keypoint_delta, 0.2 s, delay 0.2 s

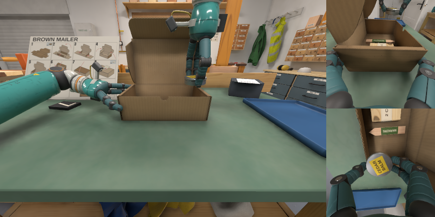R 89 42 310, 0 99 12, 3 -12 99, 52, tips 0 -38 145, 12 31 147, -12 31 146. L -111 118 356, 96 26 -3, -4 1 -100, 126, tips 0 89 136, 12 -89 137, -12 -87 138. Base. Head 0 24. Camera 1013, 0 41 91, 100 0 0

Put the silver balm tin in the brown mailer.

R486552541500498510496504481t500516497i500487497m500489498 L500500500t500487507i500508504m500508504 B500500500 E500499
